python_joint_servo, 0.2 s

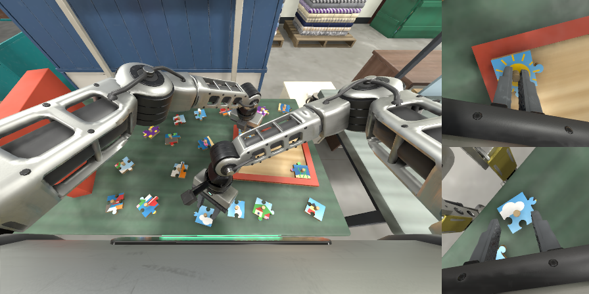R joints 75 14 -113 115 -99 55 -44, 195 40 63, -33 24 -91, 59 81 0, 44. L joints 79 -14 -118 45 -86 54 30, 516 -104 43, 17 -11 -98, -53 -85 0, 10. Torso joints 475. Base. Head 0 57. Camera 110 0 534, 55 0 -84, 0 -100 0
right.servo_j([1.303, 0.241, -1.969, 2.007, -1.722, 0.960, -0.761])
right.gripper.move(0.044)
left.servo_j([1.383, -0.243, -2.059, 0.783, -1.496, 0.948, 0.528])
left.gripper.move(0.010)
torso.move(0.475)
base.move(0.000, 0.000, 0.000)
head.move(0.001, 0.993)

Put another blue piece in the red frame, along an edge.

left.servo_j([1.369, -0.249, -2.061, 0.765, -1.498, 0.942, 0.520])
left.gripper.move(0.000)
